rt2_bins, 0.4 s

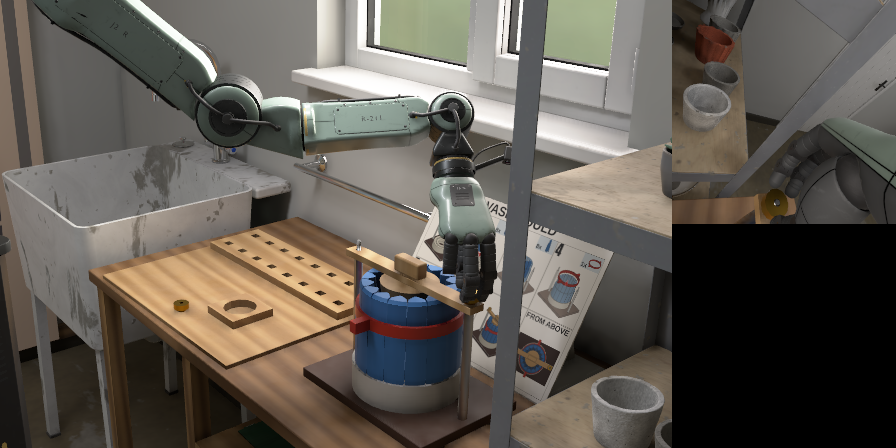R 404 -596 255, 0 0 -100, -76 -65 0, 26, tips 12 33 148, 33 77 150, 8 79 149, -13 51 68. Camera -701 -1155 814, 75 56 -35, 59 -80 0

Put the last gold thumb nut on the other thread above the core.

0 129 142 150 129 128 132 150 131 123 128 126 135 128 128 134 128 128 127 135
